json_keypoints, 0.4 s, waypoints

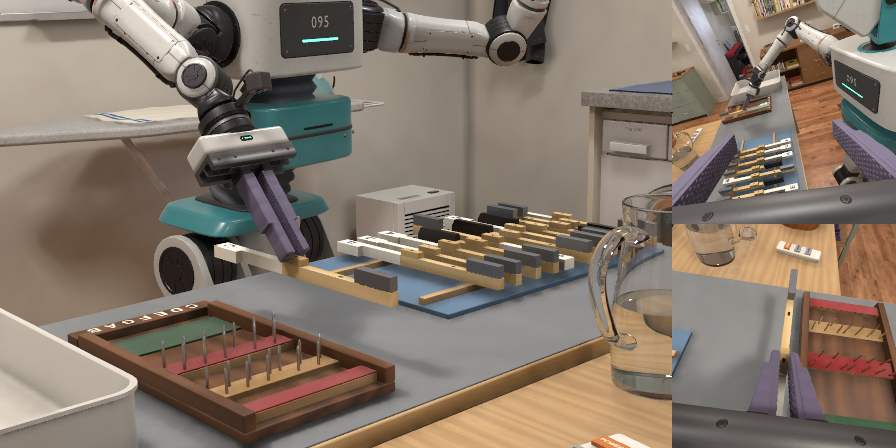R 564 -544 119, 66 -11 -74, -17 -99 0, 12. L 383 221 466, -12 -92 -38, -97 18 -13, 128. Base. Camera 1412 -1457 423, -63 74 -22, 77 64 -3
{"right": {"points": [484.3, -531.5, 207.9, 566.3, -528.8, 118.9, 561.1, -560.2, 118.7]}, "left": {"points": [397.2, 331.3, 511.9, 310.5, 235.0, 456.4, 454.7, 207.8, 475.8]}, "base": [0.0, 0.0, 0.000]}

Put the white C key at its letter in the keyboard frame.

{"right": {"points": [502.3, -594.7, 198.7, 583.6, -598.1, 109.8, 580.3, -617.9, 109.8]}, "left": {"points": [397.1, 331.2, 512.0, 310.4, 234.9, 456.4, 454.6, 207.6, 475.8]}}
